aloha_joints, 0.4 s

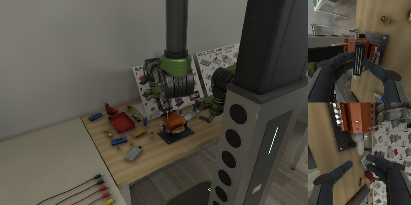R joints -99 -22 110 -6 -88 97, 155 18 906, 71 4 -70, 70 2 71, 30, tips 0 -24 146, 12 23 146, -12 22 146. L joints -17 -10 97 2 -95 -161, 262 128 890, -75 -2 -66, 66 3 -75, 12, tips 0 12 142, 12 -17 146, -12 -17 146. Torso joints 782. Base. Camera -440 581 1421, 76 -42 -50, -49 -87 -3
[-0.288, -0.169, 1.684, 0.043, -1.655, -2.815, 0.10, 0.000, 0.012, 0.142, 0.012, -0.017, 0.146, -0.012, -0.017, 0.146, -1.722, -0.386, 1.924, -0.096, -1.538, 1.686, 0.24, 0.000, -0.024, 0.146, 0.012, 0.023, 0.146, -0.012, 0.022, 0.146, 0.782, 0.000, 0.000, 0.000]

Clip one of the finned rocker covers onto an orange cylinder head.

[-0.288, -0.170, 1.686, 0.043, -1.656, -2.816, 0.12, 0.000, 0.014, 0.142, 0.012, -0.019, 0.146, -0.012, -0.020, 0.146, -1.723, -0.386, 1.923, -0.097, -1.537, 1.687, 0.23, 0.000, -0.024, 0.146, 0.012, 0.023, 0.146, -0.012, 0.023, 0.146, 0.782, 0.000, 0.000, 0.000]
